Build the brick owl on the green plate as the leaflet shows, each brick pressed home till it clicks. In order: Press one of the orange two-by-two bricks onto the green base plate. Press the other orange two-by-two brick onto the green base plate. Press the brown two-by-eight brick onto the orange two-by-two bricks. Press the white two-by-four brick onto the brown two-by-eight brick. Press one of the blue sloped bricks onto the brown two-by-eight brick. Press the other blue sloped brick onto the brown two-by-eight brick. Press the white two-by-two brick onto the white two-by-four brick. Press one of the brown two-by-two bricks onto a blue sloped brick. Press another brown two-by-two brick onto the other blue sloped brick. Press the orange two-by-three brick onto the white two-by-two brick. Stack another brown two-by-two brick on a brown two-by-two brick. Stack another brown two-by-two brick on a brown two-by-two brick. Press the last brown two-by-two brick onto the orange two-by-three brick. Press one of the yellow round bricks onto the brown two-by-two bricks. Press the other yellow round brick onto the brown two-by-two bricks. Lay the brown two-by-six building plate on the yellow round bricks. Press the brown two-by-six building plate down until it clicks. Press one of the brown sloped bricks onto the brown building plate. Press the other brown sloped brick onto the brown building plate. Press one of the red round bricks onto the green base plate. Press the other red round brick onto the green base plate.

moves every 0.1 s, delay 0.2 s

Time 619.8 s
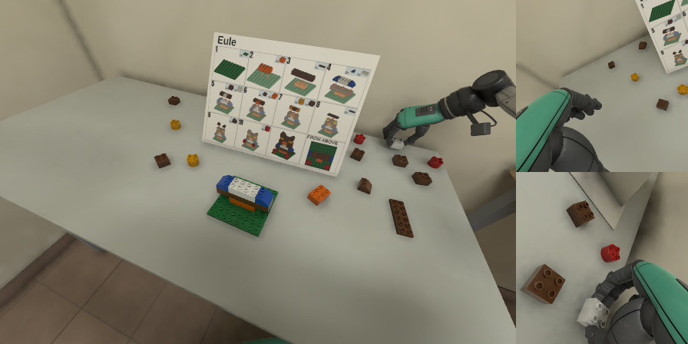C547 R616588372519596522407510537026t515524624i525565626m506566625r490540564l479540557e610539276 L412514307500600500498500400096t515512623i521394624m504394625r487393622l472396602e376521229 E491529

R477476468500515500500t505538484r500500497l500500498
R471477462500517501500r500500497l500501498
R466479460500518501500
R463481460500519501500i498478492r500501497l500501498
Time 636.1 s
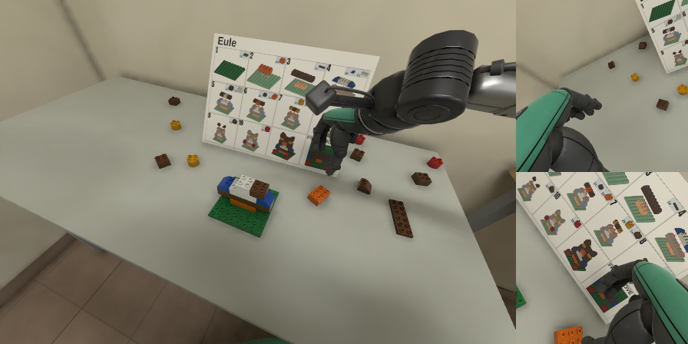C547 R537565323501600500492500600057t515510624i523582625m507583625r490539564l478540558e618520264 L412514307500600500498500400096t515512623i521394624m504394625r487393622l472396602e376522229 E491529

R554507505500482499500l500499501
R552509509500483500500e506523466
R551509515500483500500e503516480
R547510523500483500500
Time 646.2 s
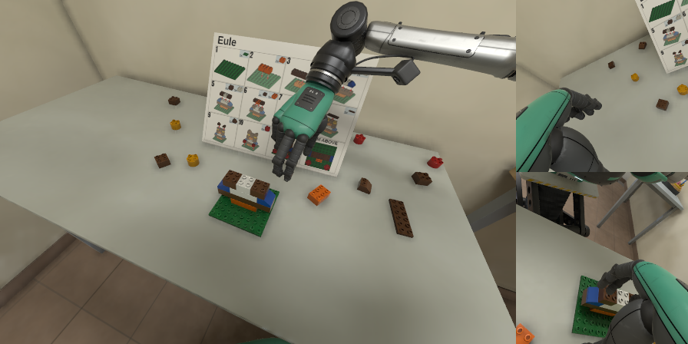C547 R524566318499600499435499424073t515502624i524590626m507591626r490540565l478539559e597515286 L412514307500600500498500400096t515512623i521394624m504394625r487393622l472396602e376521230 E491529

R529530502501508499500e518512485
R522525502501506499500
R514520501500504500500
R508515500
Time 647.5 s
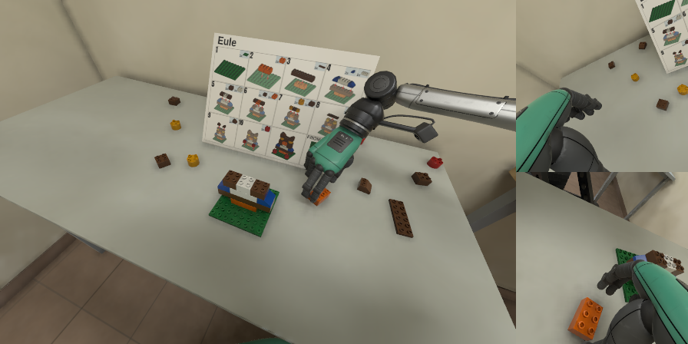C547 R541586319500600500423500436069t515505624i523588626m507589626r490540566l478539559e610525276 L412514307500600500498500400096t515512623i521394624m504394625r487393622l472396602e376521230 E491529

R500507500t500505500i500495500m500495500
R500504500t500504500i500495500m500494500
R500502500t500504500i500495500m500494499
Rt500504500i500495500m500494499
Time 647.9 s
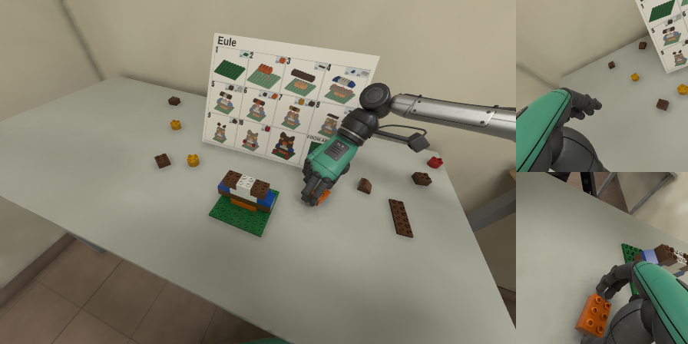C547 R541591319500600500423500437057t515511624i524583626m507582626r490540566l478539559e610526276 L412514307500600500498500400096t515512623i521394624m504394625r487393622l472396602e376521230 E491529

Rt500504500i500495500m500494500
Rt499504500i500495500m500495500
R500499499t499499500i500495500m500501500
R499494499t500501500i500499500m500499500
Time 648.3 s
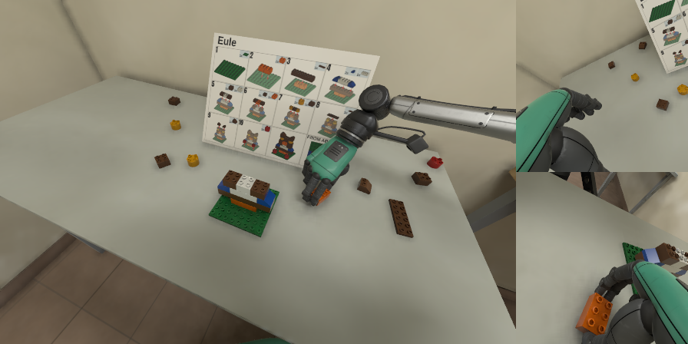C547 R541592320500600500423500437047t516515624i524577626m507576625r490540566l478539559e610526276 L412514307500600500498500400096t515512623i521394624m504394625r487393622l472396602e376521230 E491529

R498488499t501516498i499494499m499492498r500500499l501500499e499493500
R494481499500498500500t503532493i499487497m499485496r500500497l501500497
R489476499500496500500t504540488i498481495m499481493
R483471498500494500500t503538488r500500497l500500497
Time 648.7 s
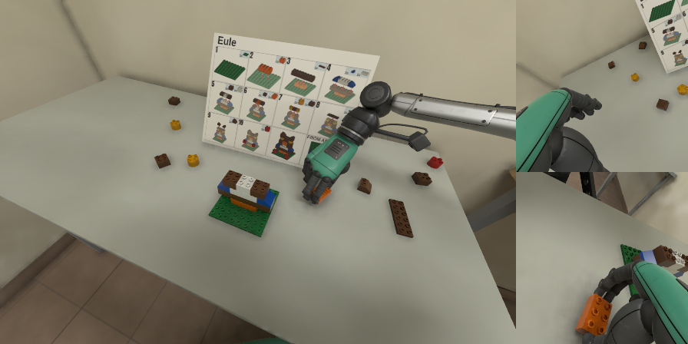C547 R541590319500600500423500436045t515514625i524574626m507575626r490540566l478539559e610525276 L412514307500600500498500400096t515512623i521394624m504394625r487393622l472396602e376521230 E491529

R477466498500493500500t503539487i498479494m499479492r500500497
R471464497500491500500l500500498e481484515
R465465496500489500500r500500497l501501498e474482519
R458472495500486500500e467483522
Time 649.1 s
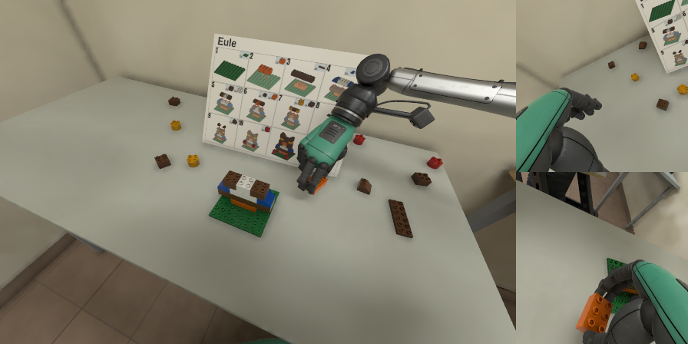C547 R534577319500600501428500430041t515517624i523574625m506573625r491540561l479540555e606521279 L412514307500600500498500400096t515512623i521394624m504394625r487393622l472396602e376522230 E491529

R453482494499485500500m500480493r500501497l500501498e460488525
R452491495500484500500e457492524
R454498495500485500500e458498521
R460501496500487500500r499501499l500501499e462499516
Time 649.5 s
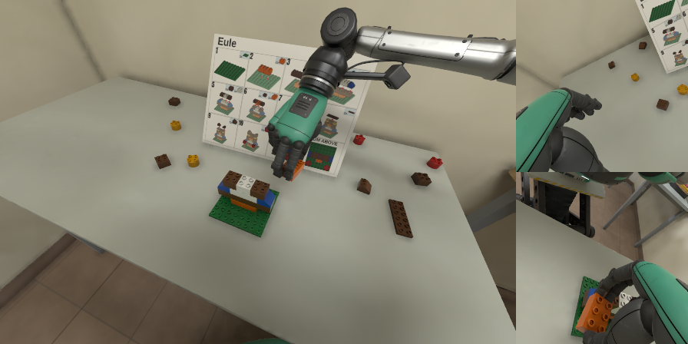C547 R517565317500600500443500418041t515517625i523574625m506573625r491540558l479541553e593514288 L412514307500600500498500400096t515512623i521394624m504394625r487393622l472396602e376522230 E491529

R468503496500490501500e467499512
R480506497500494501500e480502507
R490508498500497501500r500501499l500500499
R497507500
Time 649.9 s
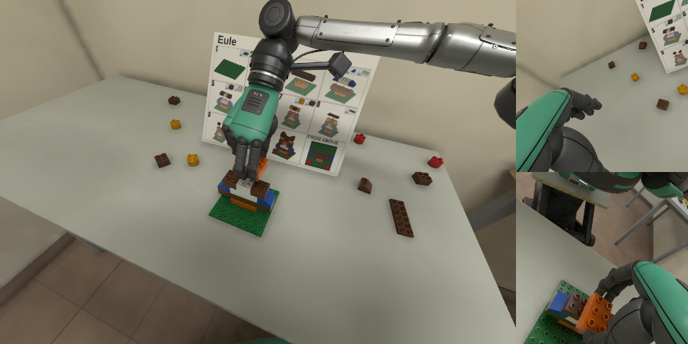C547 R500565315500600500460500408041t515517625i523573625m506573625r490541557l478542552e576513296 L412514307500600500498500400096t515512623i521394624m504394625r487393622l472396602e376521230 E491529

hold
hold
hold
R501502499501499500500
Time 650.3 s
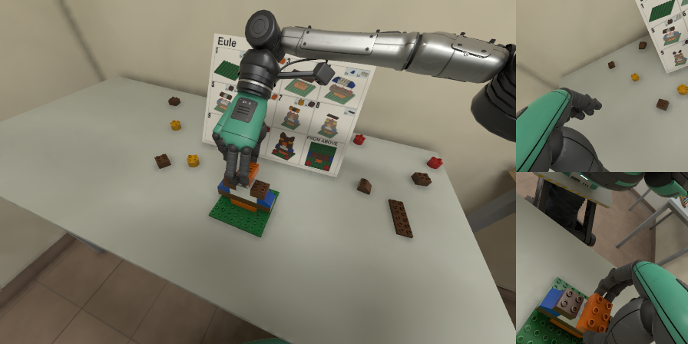C547 R497568315500600500463499407041t515517625i524573625m506573625r490542556l478542551e573515297 L412514307500600500498500400096t515512623i521394624m504394625r487393622l472396602e376522229 E491529

R501504500501498500500
R501505500
R501504500
R501502499
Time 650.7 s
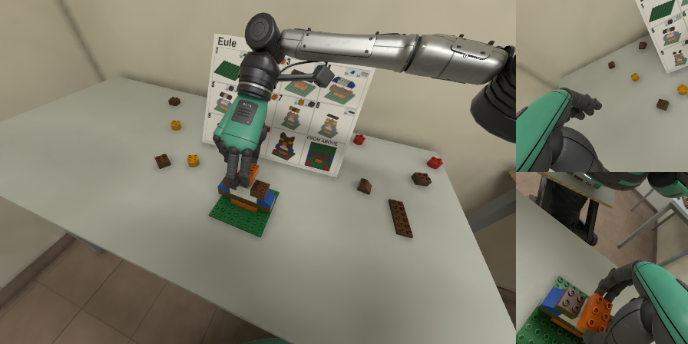C547 R497569315499600500464500407041t515517625i524573625m506573625r490542556l478542551e573515297 L412514307500600500498500400096t515512623i521394624m504394625r487393622l472396602e376522230 E491529

R501501498
R499500499
R497500500
R499501502
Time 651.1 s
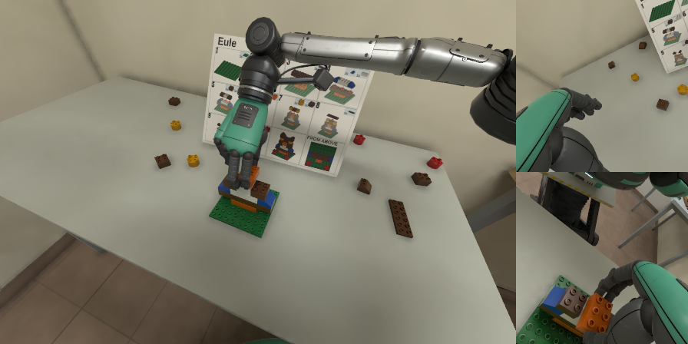C547 R497570314499600501464500407041t515517625i523573625m506573625r490542556l478542551e574516297 L412514307500600500498500400096t515512623i521394624m504394625r487393622l472396602e376522230 E491529

R502501502
R502503501
R501506499
R500509499
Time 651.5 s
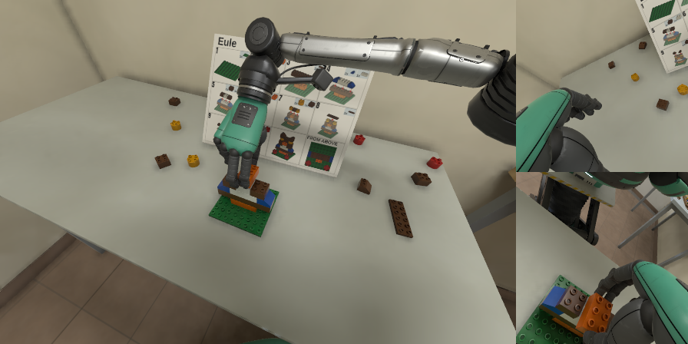C547 R497570315499600500464500407041t515517624i524573625m506573625r490542556l478542551e574516297 L412514307500600500498500400096t515512623i521394624m504394625r487393622l472396602e376522230 E491529

R500511499
hold
R501508500
hold
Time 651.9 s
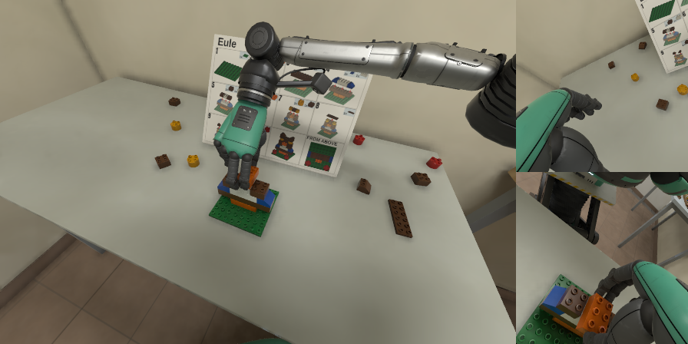C547 R497572315499600501464501407041t515516624i523572625m506572625r490542556l478542551e574517298 L412514307500600500498500400096t515512623i521394624m504394625r487393622l472396602e376522230 E491529

hold
R501504500t502521496i499490498m500490497
R501500500t499500500i500499500m500499500
R501499500t500499500i500501500m500501500
R501498500t500499500i500502500m500501500e498496500
R501491500t500499500i500502500m500502500e498492499
R502483500t500498500i500502500m500502500
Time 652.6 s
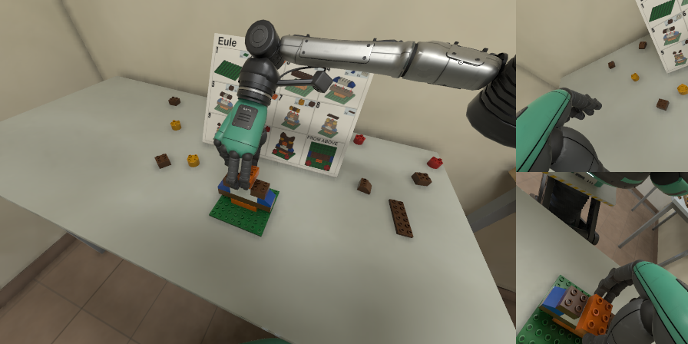C547 R497571315500600501464500407044t515514624i523573625m506573625r490542556l478542551e574517297 L412514307500600500498500400096t515512623i521394624m504394625r487393622l472396602e376522230 E491529

R513480502500504500500t500494500i500508500m500508500r500500503l500499503
R526480505500509500500t500496500i500507500r500499504
R541489507499513500500t501499500r500498507l501498506e537497485
R551499509499516500500t501502500e544501480
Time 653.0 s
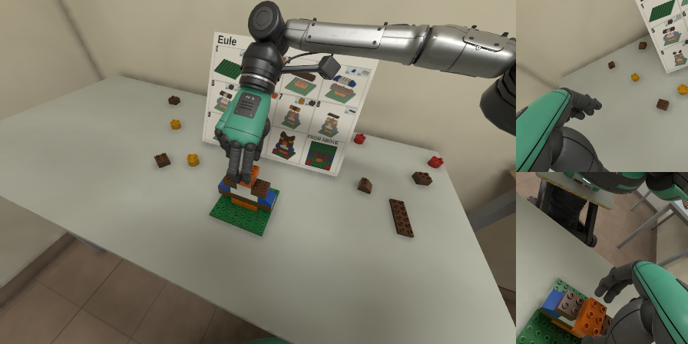C547 R500565315500600501462501407052t514511625i523578625m506577625r490542557l478541551e576513296 L412514307500600500498500400096t515512623i521394624m504394625r487393622l472396602e376521230 E491529

R555506510500518500500r500500504l500500503e547507476
R555508510500518500500r500500502l500500502e543510475
R554510509500517499500r500500502l500500502e539511473
R554510509500517499500e534511473
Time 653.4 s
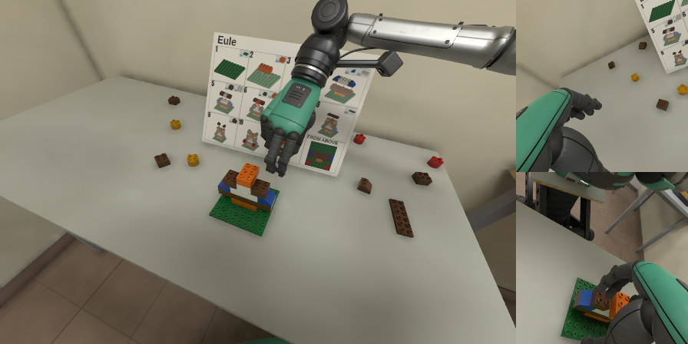C547 R519563319499600501442500418057t515510624i523582625m506582625r490540564l479540557e594514287 L412514307500600500498500400096t515512623i521394624m504394625r487393622l472396602e376521230 E491529

R554510510500518500500r500500501e531511472
R555510510499518500500e527512472
R555510509499517499500e523512474
R554510509500517499500e520512474
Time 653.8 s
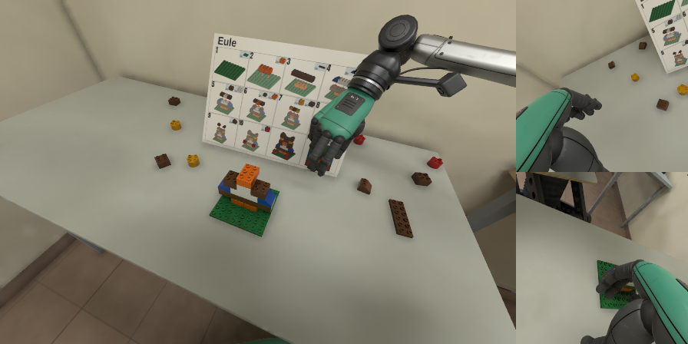C547 R542568323499600501423500436057t515511624i523582625m506582625r490540566l478540559e609519276 L412514307500600500498500400096t515512623i521394624m504394625r487393622l472396602e376522230 E491529

R554510510500518500500e517511476
R554509510500518500500
R554509510500518499500
R554510510500517499500
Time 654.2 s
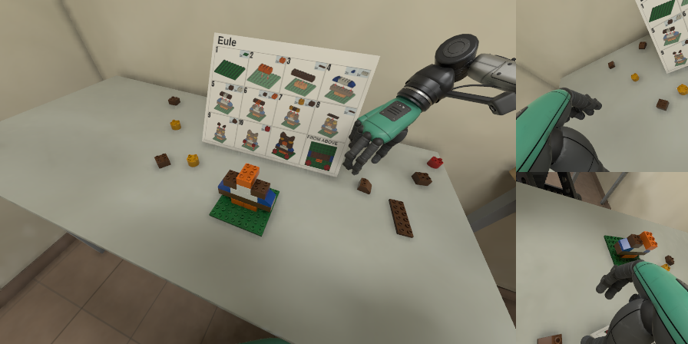C547 R566572327499600500409499459057t515511624i523582625m506582625r490540566l478540559e618524264 L412514307500600500498500400096t515512623i521394624m504394625r487393622l472396602e376521230 E491529

R554510510500517500500
R554510509500517500500
R552510509500517499500
R549510509500516499500
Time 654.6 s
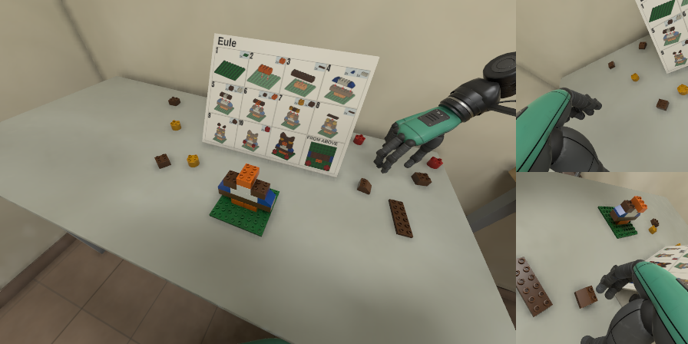C547 R586576331500600500402499481057t515511624i523582625m506582625r490540566l478540559e622528258 L412514307500600500498500400096t515512623i521394624m504394625r487393622l472396602e376522230 E491529

R542509508501514499500
R534508506501511499500
R524507504500508499500
R515507503500505500500
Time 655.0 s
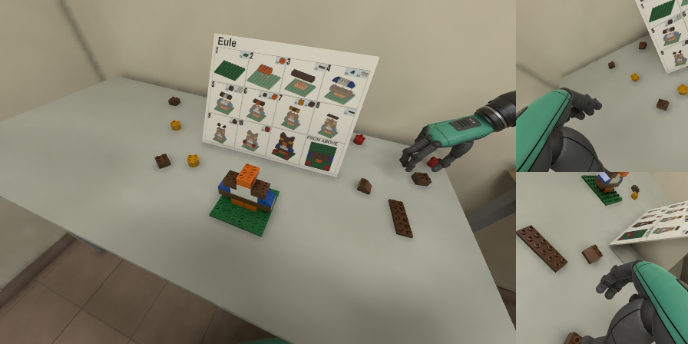C547 R610581336499600500400499507057t515511624i523582625m506582625r490540566l478540559e623530256 L412514307500600500498500400096t515512623i521394624m504394625r487393622l472396602e376522230 E491529

hold
R501501500
hold
R500500500
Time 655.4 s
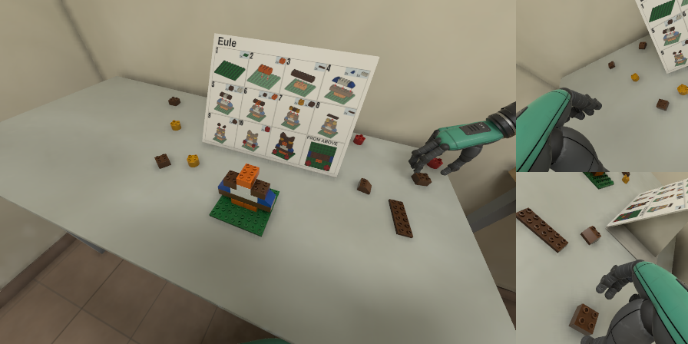C547 R617584337499600500401499516057t515511624i523582625m506582625r490540566l478540559e622531257 L412514307500600500498500400096t515512623i521394624m504394625r487393622l472396602e376522230 E491529

R500501500t500503500i500497500m500497500
R500506500500499499500t500505500i500495500m500495500
R500512500i500495500m500495500
R500514499500499500500t500504500i500495500m500495500
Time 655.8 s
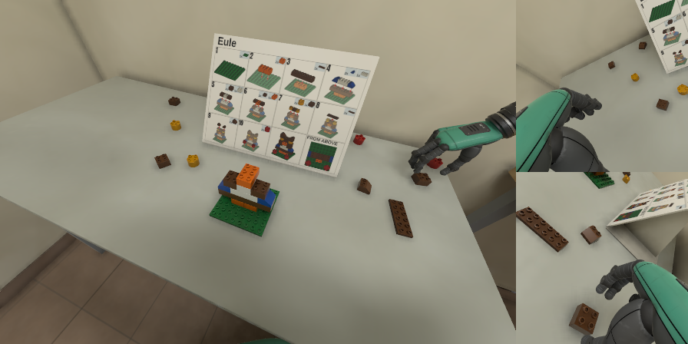C547 R617584337500600500401500516054t515512625i523581625m506581625r490540566l478540559e623531257 L412514307500600500498500400096t515512623i521394624m504394625r487393622l472396602e376522230 E491529

R500513499500499500500t500504500i500496500m500495500
R500510500t500504500i500496500m500495500
R500507500t500504500i500496500m500495500
R500504500t499504500i500496500m500495500
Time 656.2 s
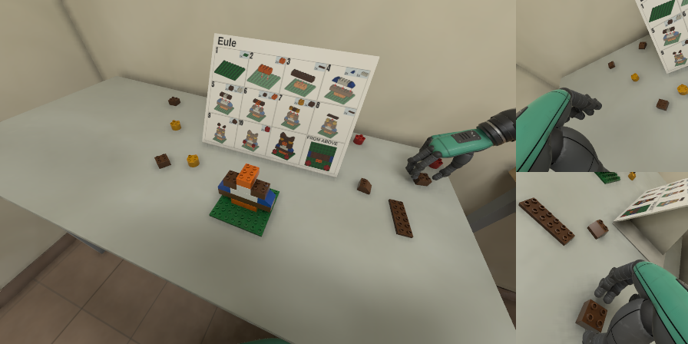C547 R617590337500600500401500514042t516517625i523574625m506574625r490540566l478540559e622531258 L412514307500600500498500400096t515512623i521394624m504394625r487393622l472396602e376522230 E491529

Rt499504500i500496500m500495500
R500501499t500505500i500496500m500495500
Rt500505500i500496500m500495500
Rt500501500i500496500m501500500
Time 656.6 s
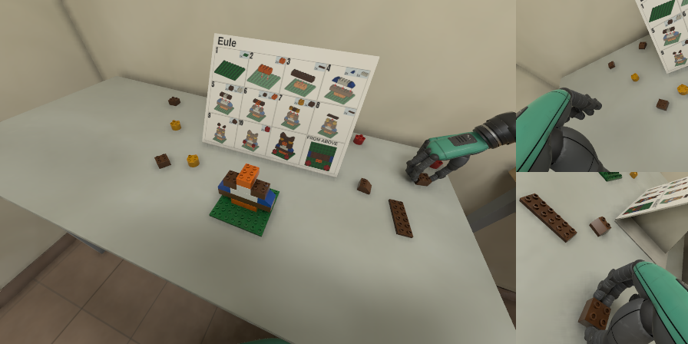C547 R617592337500600500401500514032t515522625i523569625m506568625r490540566l478540559e622532258 L412514307500600500498500400096t515512623i521394624m504394625r487393622l472396602e376522230 E491529

R500499500t500502499i500501500m500499499
R498495500500499500500t501516496i499495498m500493497r500500499l501500499
R494490499500498500500t503530490i498488496m499486494r500500497l501500498
R486487496500495500500t504538485i498482494m499481492l501500497
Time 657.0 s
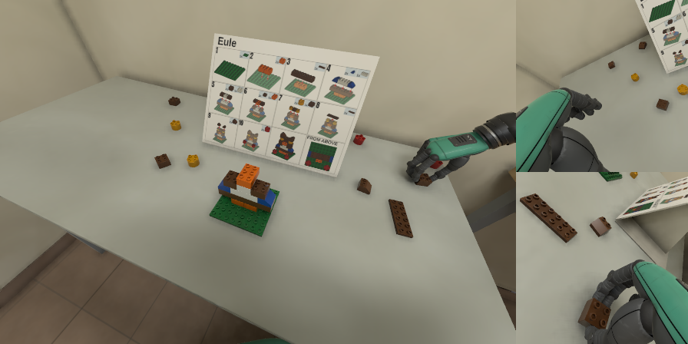C547 R617592337500600500401500514029t515523624i524568625m506567625r490540566l478540559e622532258 L412514307500600500498500400096t515512623i521394624m504394625r487393622l472396602e376522230 E491529

R477487494500492500500r500500497
R466488492500489500500t504535486i498482494r500500497l500500498
R459488490500486500500r500500497l500500498
R454487489500484500500r500500497l500500498
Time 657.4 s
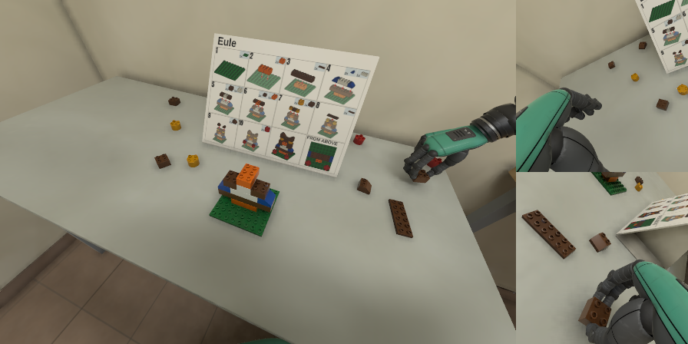C547 R610587335501600500400500505025t515526624i523567625m506566625r490540562l479540556e623531257 L412514307500600500498500400096t515512623i521394624m504394625r487393622l472396602e376522230 E491529

R450486488500483501500
R448487488500483501500t503536485r500501497l500501498
R448487488500483501500e496493511
R448487487499483500500e493491514
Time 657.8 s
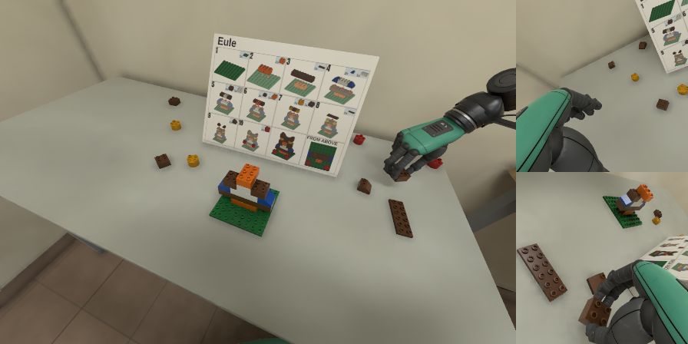C547 R592582331501600501401501484025t515526624i523567625m506566625r490540559l479540554e623531256 L412514307500600500498500400096t515512623i521394624m504394625r487393622l472396602e376522230 E491529

R448486487499482500500r499501499l500501498e491490518
R448487487499482501500
R448487488500483501500
R448487488500483501500r500502499
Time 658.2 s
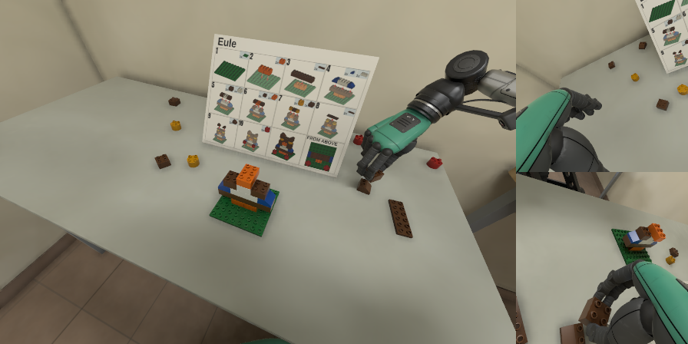C547 R567576325501600500410501456025t515526624i523567625m506566625r490541557l478541551e620527262 L412514307500600500498500400096t515512623i521394624m504394625r487393622l472396602e376521230 E491529

R448487488500482500500
R448487487500482500500e477489528
R448487487500483501500e474486527
R449487488500483501500e470488528
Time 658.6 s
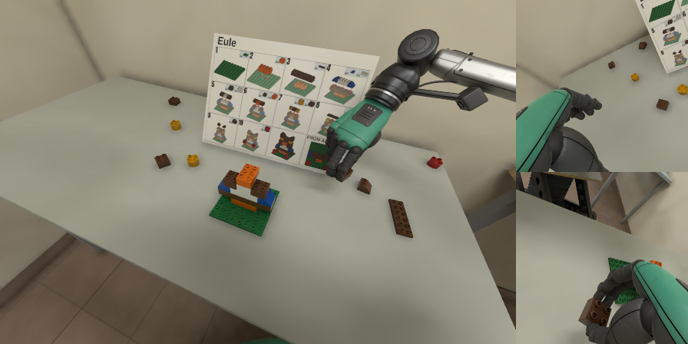C547 R545570319501600500425501434025t515526624i523567625m506566625r490543556l478541551e613524272 L412514307500600500498500400096t515512623i521394624m504394625r487393622l472396602e376521230 E491529

R449487488500483501500e466488528
R450489488499483500500e463491527
R453489489500484500500e462491524
R460492490500487501500e467492518
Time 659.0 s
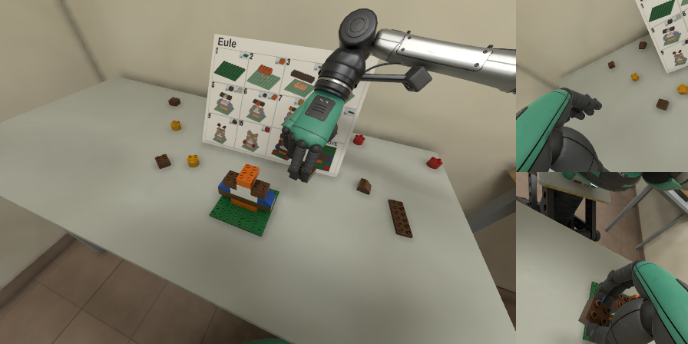C547 R526566315500600500442500419025t515526624i523567625m506566625r490543556l478541551e600519284 L412514307500600500498500400096t515512623i521394624m504394625r487393622l472396602e376522230 E491529

R468495492500490501500
R478499495500493501500
R487504496500495500500
R494504498
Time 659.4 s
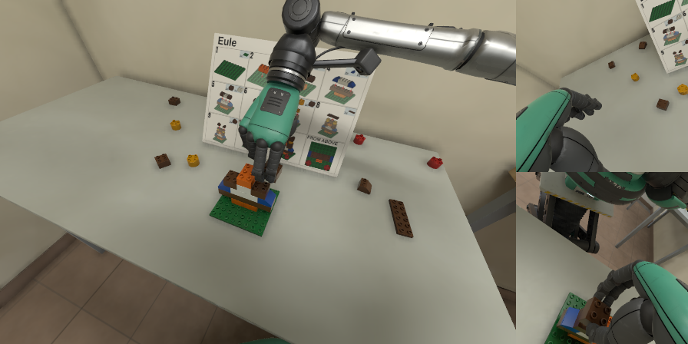C547 R507562310500600500460500408025t515526624i523567625m506566625r490543556l478541551e586515292 L412514307500600500498500400096t515512623i521394624m504394625r487393622l472396602e376522230 E491529

hold
hold
hold
R501502501500498501500
R501505502500496502500
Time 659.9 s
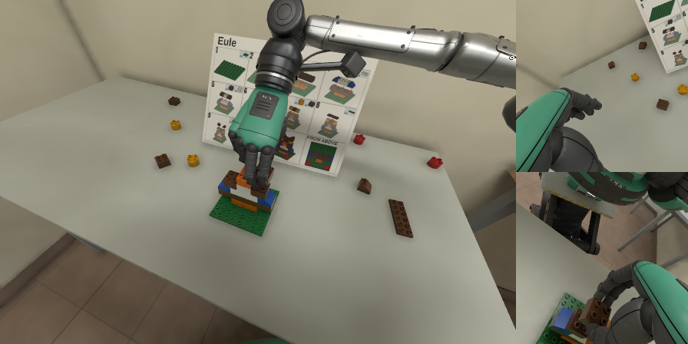C547 R504563310500600500463500407025t515526624i523567625m506566625r490543556l478541551e582516294 L412514307500600500498500400096t515512623i521394624m504394625r487393622l472396602e376522230 E491529

R500508502500496501500
R500509501
R499510500
R498510500
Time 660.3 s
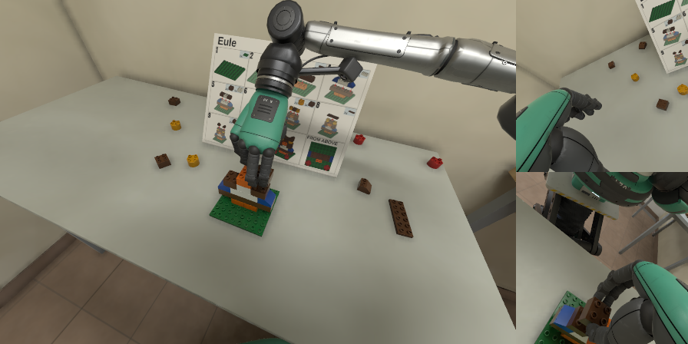C547 R505565310498600499467499406025t515526624i523567625m506566625r490543556l478541551e582517295 L412514307500600500498500400096t515512623i521394624m504394625r487393622l472396602e376522230 E491529

R498508500
R499506500
R501504501
R502503502
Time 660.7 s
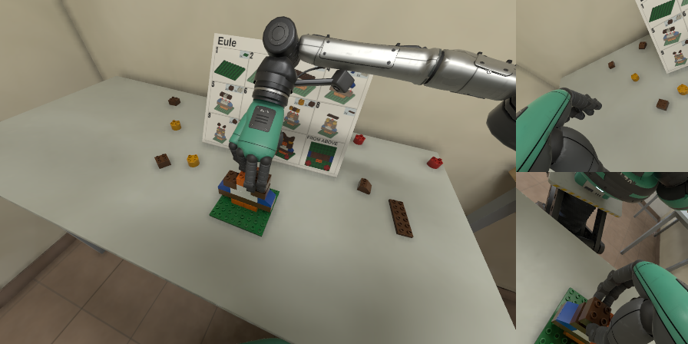C547 R504569310499600499467499405025t515526624i523567625m506566625r490543556l478541551e581519295 L412514307500600500498500400096t515512623i521394624m504394625r487393622l472396602e376522230 E491529

R501506501
R500510499e500500500
R500510499
hold
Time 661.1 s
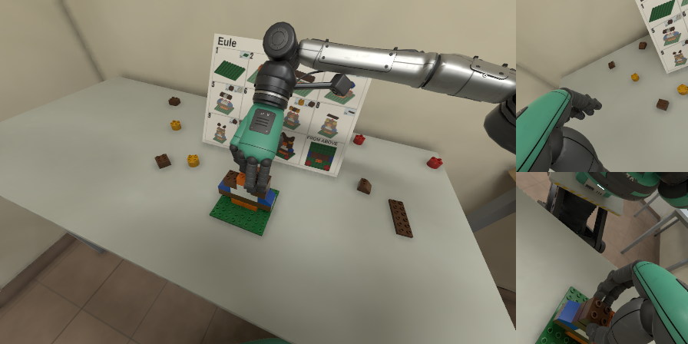C547 R504571311498600500467499405025t515526624i523567625m506566625r490543556l478541551e581520296 L412514307500600500498500400096t515512623i521394624m504394625r487393622l472396602e376522230 E491529

hold
hold
Li501500500r500508501l500501501
Li502500500m501500500r500538496l502520507
Li502500500m502500500r502562471l505552498
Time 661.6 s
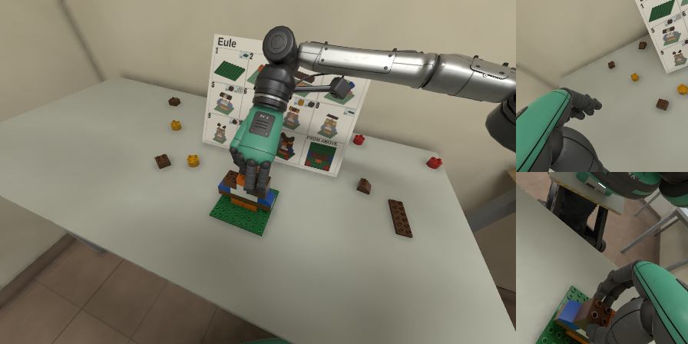C547 R504572311498600500467499405025t515526624i523566624m506566625r490543556l478541551e581519296 L412514307500600500498500400096t515512623i521394624m504394625r488393622l472396602e376522230 E491529

Lr502552450l507561471
Lr503524452l505539452
hold
Ll500500486
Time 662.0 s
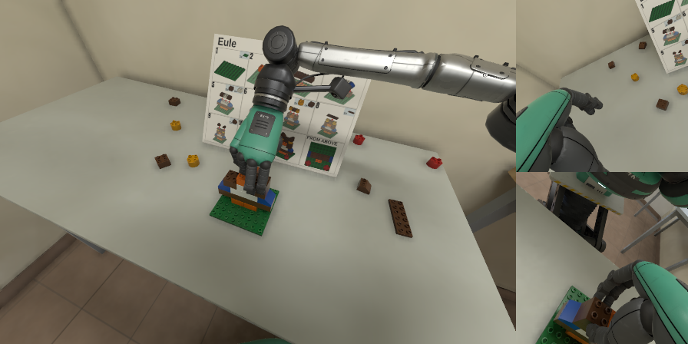C547 R504572311498600500467499406025t515526624i523566624m506566625r490543556l478541551e581519296 L412514307500600500498500400096t515512623i523394624m506394625r490459582l478458587e376522230 E491529

Ll501500498
R500505499t501519495i500491498m499491497 L501502503500501500500t500495501i500509501m500506500l500499497
R500501499t499500500i500499500m500499500 L503507507500504500500t500489501i500514501m500511500l500499497
R500500500t500499500i500501500m500501500 L507516512500508500500t500489501i501513500m500512500
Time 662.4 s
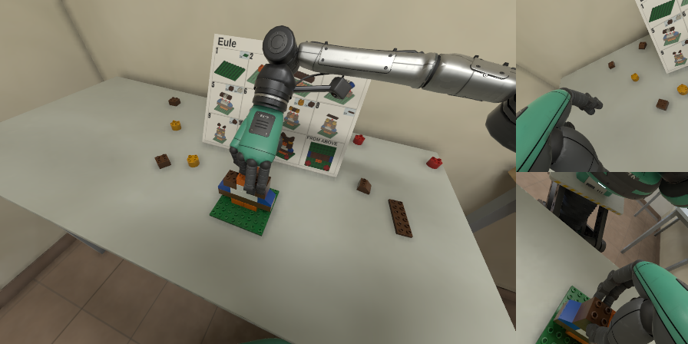C547 R504572311498600500467499406025t515526624i523566625m506566625r490543556l478541551e581519296 L412514307500600500498500400096t515512623i523395624m506394625r490460566l479462562e376522230 E491529

R500500500t500499500i499502500m500502500 L510526517500511500500t500487500i501511500m500512500
R500496500t500499500i500502500m500502500 L513535521500514500500t500488500i500505500m500512500
R500489500t500498500i500503500m500502500 L515541525500517500500t500495500i500506500m500505500
R503481499500501500500t500492499i500509500m500508500r500498503l500499503 L516545527501519500500t500495500m500505500
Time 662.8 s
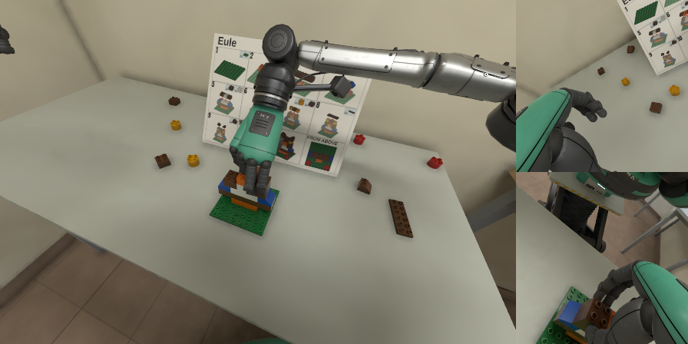C547 R504571310499600500467499405030t515523624i523568625m506568625r490543556l478541551e581519295 L415523313500600500485500401071t515497624i524413625m506410625r490460566l479461560e376524231 E491529

R509476499500503500500t500489499i500513500m500513500r500499503 L517547527501519500500t500495500m500502500r500500499
R521482498500506500500t500491500r500498506l501498506e520491489 L517546527500519500500t501482499i499507500m500508499r500500498l500500498
R535497497500509500500t500496500i501504500r500499504l500499504 L517546527500519500500t500499500i500501500m500501500r500499500l501500500e506512517
R545509496500512500500l500500502 L517547528501519500500i500499500r500500501l500500501
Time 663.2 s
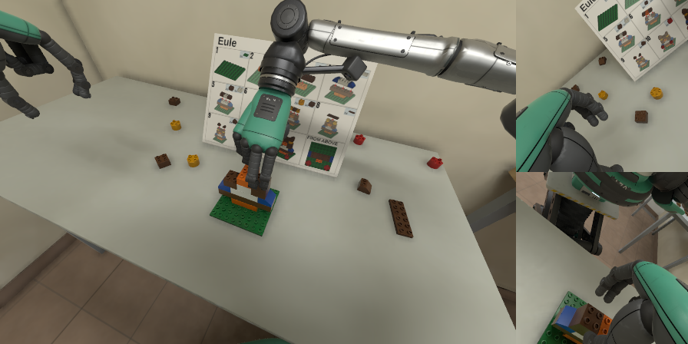C547 R506564310499600500465499406046t515516624i523577625m506576625r490542558l478541553e583517294 L421540323500600500462500408059t515490624i524417625m506416625r490460566l479461560e377530235 E491529

R548515496499513499500r500500502l500500502 L517546528501519500500l500500501
R546516496499513499500r500500502 L517545527500518500500
R542515496500512499500r500500502e534510471 L515544525500518500500
R537513496500510499500r500500502l501500501e527506473 L514540523501516500500
